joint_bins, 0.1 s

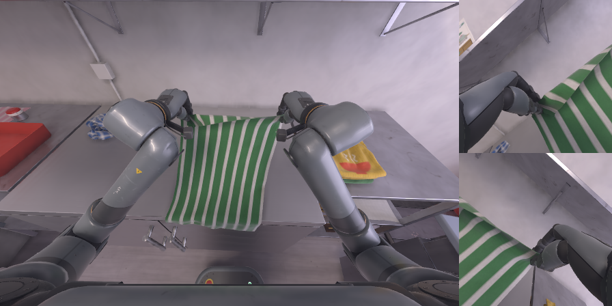R joints 18 28 -19 144 1 -88 35, 529 -163 268, 51 3 -86, 86 6 51, 0, tips 14 43 123, 24 50 125, 6 52 126, -13 47 121. L joints 22 34 -24 141 4 -85 40, 542 134 268, 52 -6 -85, -85 12 -52, 0, tips 16 -39 125, 24 -54 126, 6 -53 126, -13 -48 121. Torso joints 672. Base. Head 0 49. Camera 133 0 554, 66 0 -75, 0 -100 0

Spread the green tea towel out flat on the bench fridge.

128 128 128 126 129 129 128 0 128 128 128 128 128 128 128 128 128 128 128 128 128 128 128 126 129 129 128 0 128 128 128 128 128 128 128 128 128 128 128 128 128 128 128 128 128 128
